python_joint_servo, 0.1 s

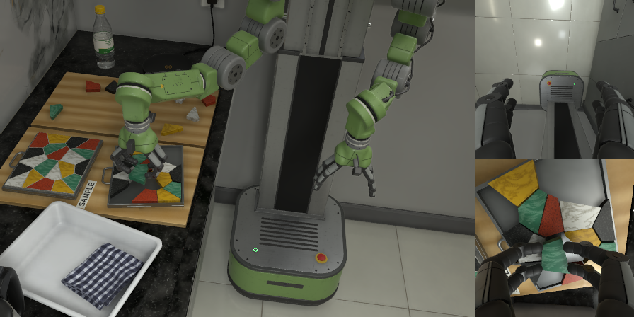R joints 36 -5 65 48 126 139 10, 447 -463 49, 0 0 -100, 16 99 0, 27, tips 19 -24 130, 18 19 130, -18 27 130, -18 -27 130. L joints -22 -36 70 77 123 144 -125, 381 77 26, 0 0 -100, 0 -100 0, 126, tips 18 74 147, 18 -74 147, -18 -74 147, -18 74 147. Torso joints 712. Base. Camera 1406 -172 978, -75 -3 -66, -10 99 7
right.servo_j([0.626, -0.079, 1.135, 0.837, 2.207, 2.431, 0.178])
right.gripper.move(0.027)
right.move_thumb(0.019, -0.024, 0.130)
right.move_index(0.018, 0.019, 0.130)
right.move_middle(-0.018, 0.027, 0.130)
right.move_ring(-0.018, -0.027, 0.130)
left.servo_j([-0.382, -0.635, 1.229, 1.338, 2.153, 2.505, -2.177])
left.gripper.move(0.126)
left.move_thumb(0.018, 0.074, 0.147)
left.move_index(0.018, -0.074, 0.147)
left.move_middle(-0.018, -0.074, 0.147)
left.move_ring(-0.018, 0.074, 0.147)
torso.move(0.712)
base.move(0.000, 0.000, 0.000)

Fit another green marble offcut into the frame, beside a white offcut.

right.servo_j([0.624, -0.077, 1.117, 0.848, 2.222, 2.411, 0.189])
right.gripper.move(0.012)
right.move_thumb(0.019, -0.021, 0.129)
right.move_index(0.018, 0.014, 0.128)
right.move_middle(-0.018, 0.023, 0.129)
right.move_ring(-0.018, -0.022, 0.129)
